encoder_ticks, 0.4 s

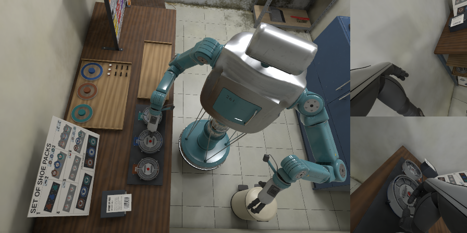R joints -15 30 6 121 33 -62 -6, 371 -321 43, 5 -3 -100, 96 28 4, 6, tips 17 31 106, 18 62 108, 6 43 74. L joints 49 53 -35 129 47 -97 51, 445 251 270, 0 0 -100, -100 0 0, 96, tips 15 12 123, 21 -106 124, 4 -106 125. Torso joints 409. Base. Camera 724 -82 1176, -40 -14 -90, -52 85 9
1882,2394,2113,3420,2423,1346,1975,6,17,31,106,18,62,108,6,43,74,2602,2647,1649,3520,2584,944,2631,96,15,12,123,21,-106,124,4,-106,125,409,0,0,2048

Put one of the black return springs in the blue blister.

1776,2386,2263,3506,2436,1318,2036,6,17,32,106,18,62,108,6,43,74,2603,2647,1650,3520,2585,943,2631,96,15,12,123,21,-106,124,4,-106,125,409,0,0,2048
